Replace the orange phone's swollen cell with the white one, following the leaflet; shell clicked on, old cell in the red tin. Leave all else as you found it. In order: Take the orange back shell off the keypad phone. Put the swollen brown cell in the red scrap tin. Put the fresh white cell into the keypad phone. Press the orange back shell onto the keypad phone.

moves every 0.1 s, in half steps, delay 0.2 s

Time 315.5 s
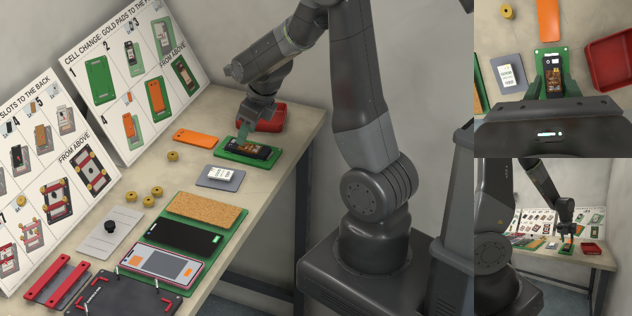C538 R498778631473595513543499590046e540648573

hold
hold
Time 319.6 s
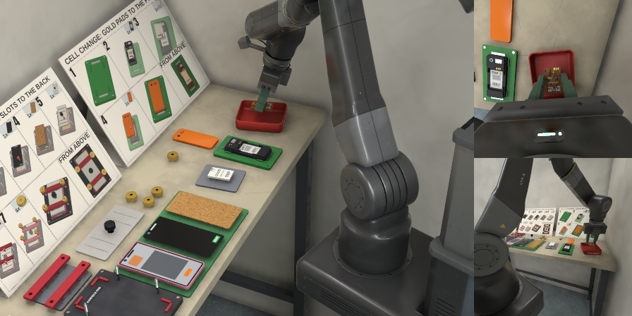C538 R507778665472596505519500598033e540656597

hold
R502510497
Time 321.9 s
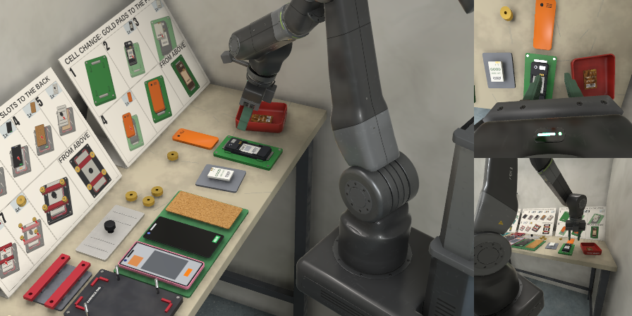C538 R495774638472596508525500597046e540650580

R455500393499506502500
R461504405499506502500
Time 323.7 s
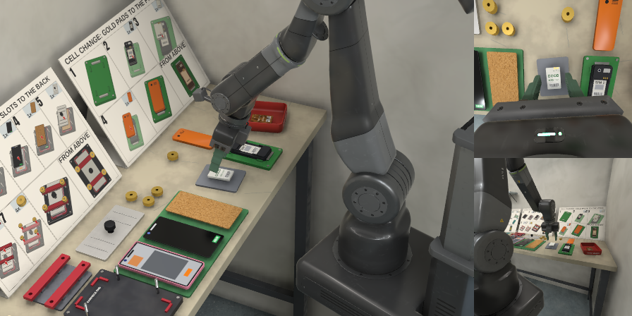C538 R481778607472595509531500595049e538647564

R503518500
R500526500
R500530500500500497500
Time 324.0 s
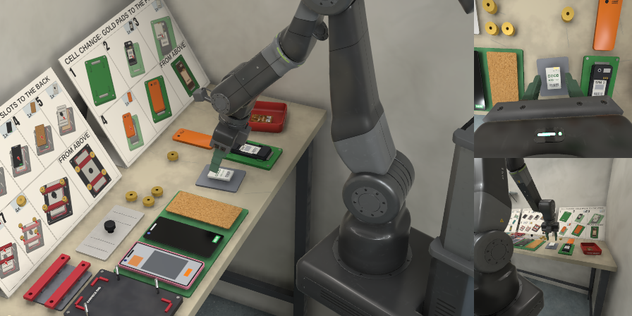C538 R481779607472595509532500595049e537647564

R500526500
R500518500500500500500
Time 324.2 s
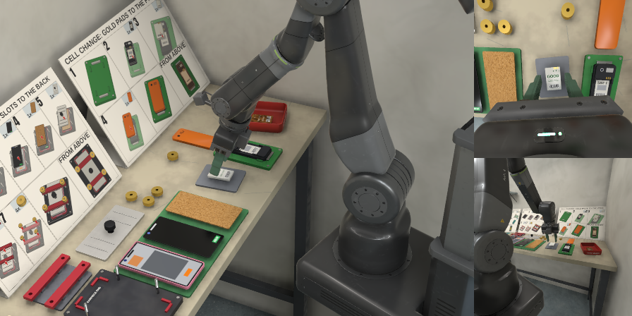C538 R481782607472596509532500595046e534648565

R503508500
R503502500
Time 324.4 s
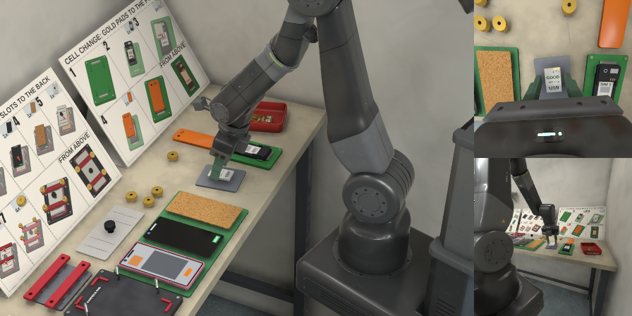C538 R481785607473596509532500595046e531649567

R501498498500500500497
R501498498500500500479
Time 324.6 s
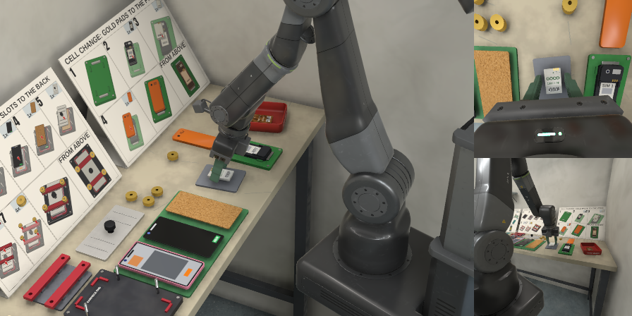C538 R481786607473596509532500595046e530650567

hold
hold
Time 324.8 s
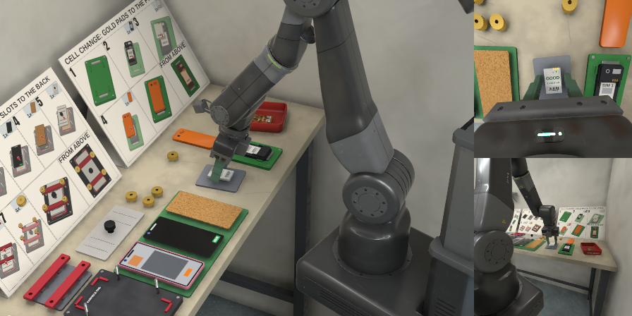C538 R481786607473596509532500595046e530650567

hold
hold
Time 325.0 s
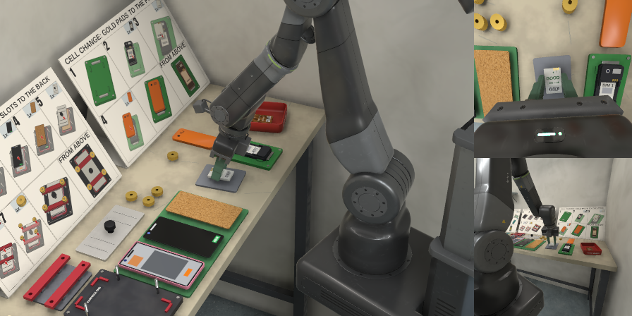C538 R481786607473596509532500595033e530650567

R500500500500500500490
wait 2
R502490501
R506478505
R518466522500504500500
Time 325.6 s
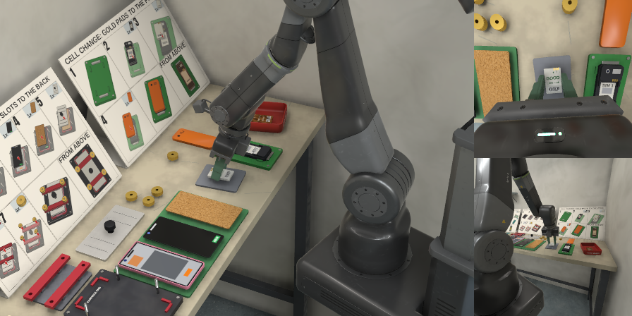C538 R481786607473596509532500595033e530650567

R532464543500508500500
R549474567500510500500
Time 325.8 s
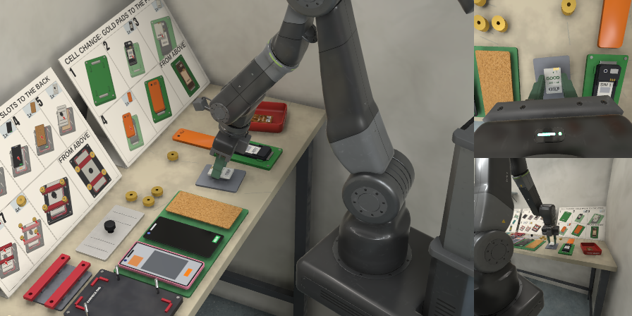C538 R481784607473596509532500595033e532649566

R561490584500512500500
R560504581501512498500
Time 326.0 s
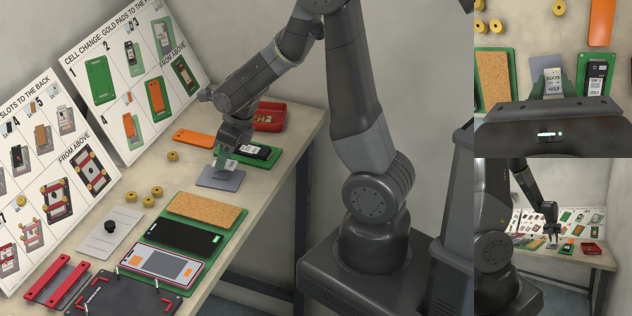C538 R485780611473596510534500594033e537648566

R549512567501510498500
R532516541501506498500
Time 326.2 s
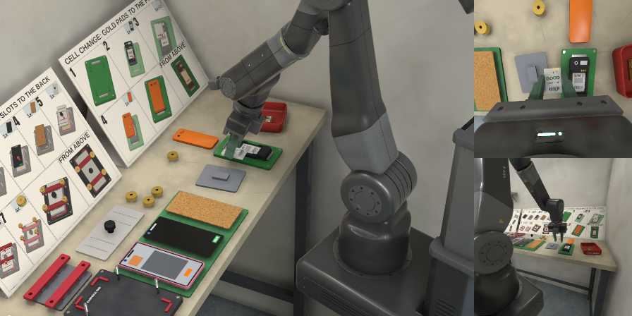C538 R491778620473596511538501592033e539648569

R517518521
R505512507
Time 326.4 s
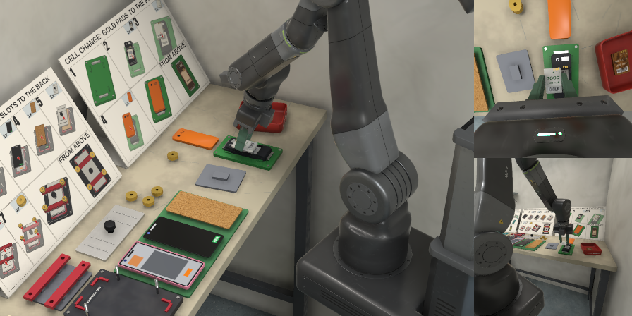C538 R496780627474596512542500591033e540648573

R502504501
hold
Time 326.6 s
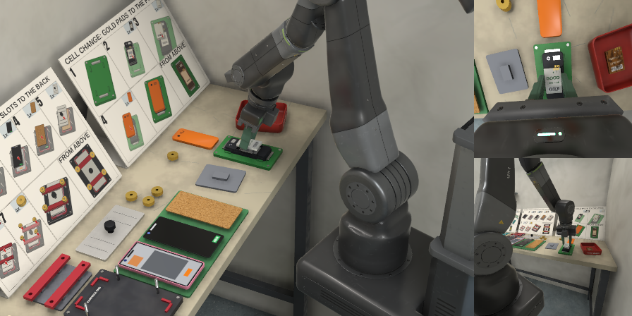C538 R498782630474596512542500591033e538649576

hold
R501502498502502501500
